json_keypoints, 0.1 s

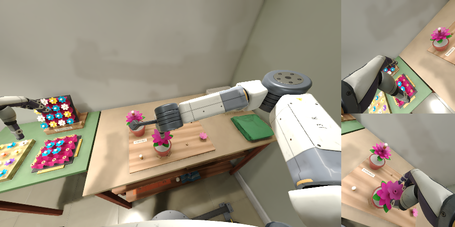R 451 38 210, 0 0 -100, 97 22 0, 33, tips 15 14 124, 15 79 126, 6 43 73, -10 40 65, -21 39 59. L 403 477 334, 0 0 -100, -100 0 0, 96, tips 15 12 123, 21 -106 124, 4 -106 125, -13 -107 122, -28 -104 102. Base. Head -1 45. Camera 131 -1 642, 71 -1 -71, -2 -100 0
{"right": {"points": [450.6, 38.0, 329.9, 425.4, 32.0, 209.8, 476.7, 43.8, 210.0], "thumb": [14.6, 13.6, 124.3], "index": [14.8, 79.0, 125.6], "middle": [6.1, 43.4, 72.7], "ring": [-9.5, 40.0, 64.7], "little": [-21.1, 39.2, 58.5]}, "left": {"points": [403.4, 477.3, 454.3, 345.4, 477.4, 334.3, 461.4, 477.4, 334.3], "thumb": [15.0, 12.0, 123.1], "index": [21.1, -105.7, 124.2], "middle": [4.0, -106.2, 125.3], "ring": [-12.6, -106.9, 121.5], "little": [-28.2, -104.4, 102.2]}, "base": [0.0, 0.0, 0.000], "head": [-0.017, 0.786]}

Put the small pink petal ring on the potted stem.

{"right": {"points": [450.0, 38.0, 319.1, 425.7, 32.2, 199.0, 475.3, 43.6, 199.2], "thumb": [14.7, 14.6, 124.3], "index": [14.9, 77.2, 125.6], "middle": [6.1, 43.5, 72.8], "ring": [-9.6, 40.0, 64.7], "little": [-20.6, 39.3, 57.8]}, "base": [0.1, 0.1, 0.000], "head": [-0.015, 0.786]}
